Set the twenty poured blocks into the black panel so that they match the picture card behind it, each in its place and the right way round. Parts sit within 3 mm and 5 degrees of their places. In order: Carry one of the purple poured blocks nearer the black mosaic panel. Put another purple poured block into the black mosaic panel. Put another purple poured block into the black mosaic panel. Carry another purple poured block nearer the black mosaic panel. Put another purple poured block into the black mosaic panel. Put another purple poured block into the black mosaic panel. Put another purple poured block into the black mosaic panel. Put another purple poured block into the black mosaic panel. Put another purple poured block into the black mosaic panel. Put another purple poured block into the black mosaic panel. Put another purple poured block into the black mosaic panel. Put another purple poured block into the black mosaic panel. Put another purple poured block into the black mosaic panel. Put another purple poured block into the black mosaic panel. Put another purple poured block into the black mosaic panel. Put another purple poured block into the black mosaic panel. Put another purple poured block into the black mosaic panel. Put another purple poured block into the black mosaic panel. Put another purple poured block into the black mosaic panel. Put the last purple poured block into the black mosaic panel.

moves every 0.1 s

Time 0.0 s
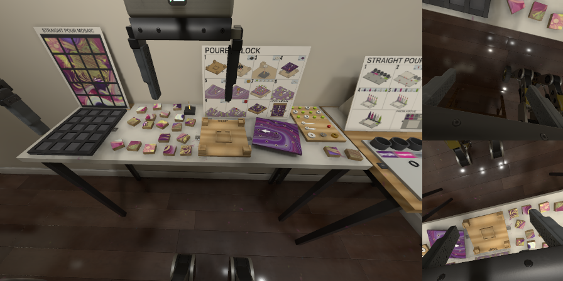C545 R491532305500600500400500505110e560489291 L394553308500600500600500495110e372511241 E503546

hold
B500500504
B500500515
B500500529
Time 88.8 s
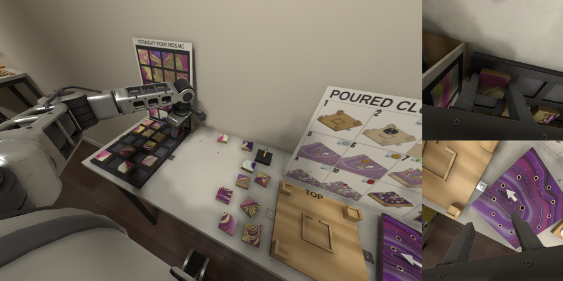C543 R599580253500600500595500532058e620533185 L462605370474596513456500410041e417546322 E525544

hold
hold
L500496500
L500487500
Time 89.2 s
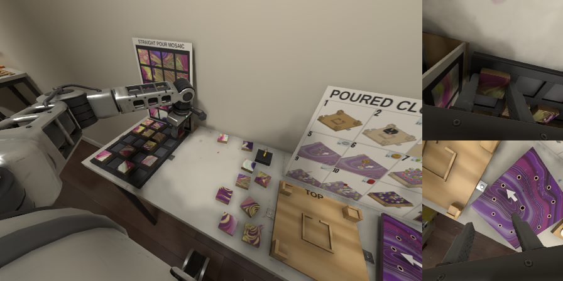C544 R599580253500600500595500532058e620532185 L462604370474596513456500410041e417546322 E525544

L500487500
L500495500499500500500
hold
hold
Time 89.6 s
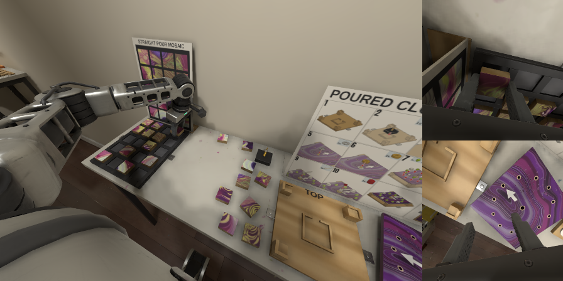C543 R599580253500600500595500532058e620533185 L462602370474596512456500410041e417545322 E525544

hold
L501504499500500499500
L501508499500501498500
L500509500
L500507501
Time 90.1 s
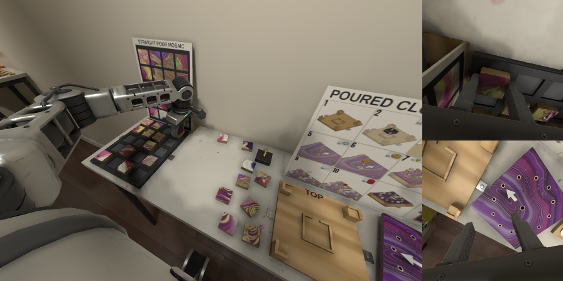C543 R599580253500600500595500532058e620533185 L462604370476596512456500410041e417546322 E525544

L500506500
L500506499
hold
hold
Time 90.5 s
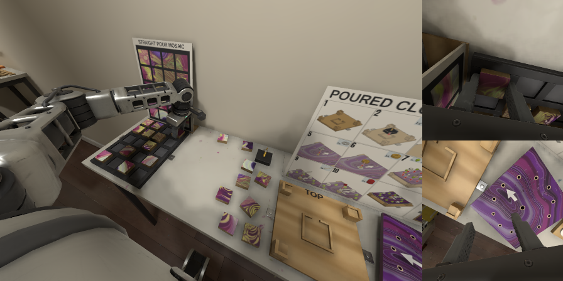C543 R599580253500600500595500532058e620533185 L462605370476596513456501410041e417546322 E525544

L500505499499500500510
L500505499499500500508
hold
hold
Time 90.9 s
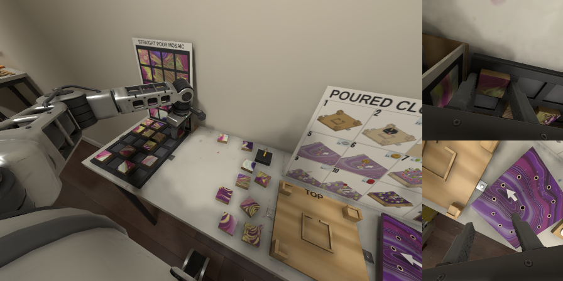C543 R599580253500600500595500532058e620533185 L462606370476596512456500410049e417546322 E525544

L500502500
L500491500
L503479497
L518478484500499498500
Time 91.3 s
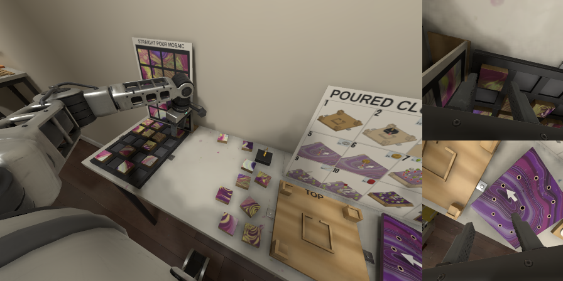C543 R599580253500600500595500532058e620533185 L464600368476596512456500410049e417545322 E525544

L534486469499499497500
L544495460498499496500
L547499457497499495509e518504507
L548500456497498494500e522504508
